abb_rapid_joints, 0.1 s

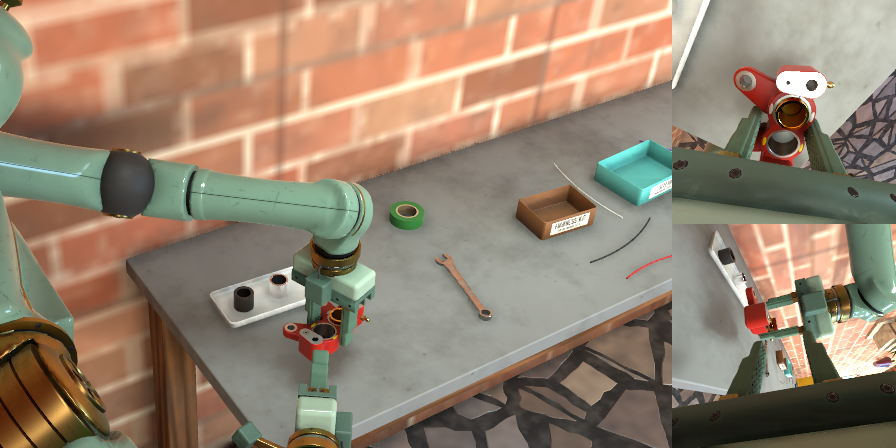R joints 31 43 -65 101 -136 -17 -83, 473 -57 126, 58 81 1, 0 -1 100, 42. L joints 67 3 -62 57 89 -114 -77, 560 48 85, 1 0 -100, 34 -94 0, 48. Torso joints 356. Camera -77 -835 1071, 47 65 -59, 83 -55 6
T_ROB_R: MoveAbsJ [31.1,43.1,-65.0,101.1,-136.3,-17.1,-83.3], vmax, fine, tool0;
T_ROB_R: g_MoveTo 41.9;
T_ROB_L: MoveAbsJ [66.8,3.4,-61.8,57.0,88.9,-114.1,-77.4], vmax, fine, tool0;
T_ROB_L: g_MoveTo 47.8;
Set_torso [356.1];

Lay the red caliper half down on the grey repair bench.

T_ROB_R: MoveAbsJ [31.1,43.0,-65.1,101.0,-136.4,-17.2,-83.2], vmax, fine, tool0;
T_ROB_L: MoveAbsJ [64.7,3.8,-62.4,57.6,86.8,-111.6,-89.3], vmax, fine, tool0;
T_ROB_L: g_MoveTo 8.0;
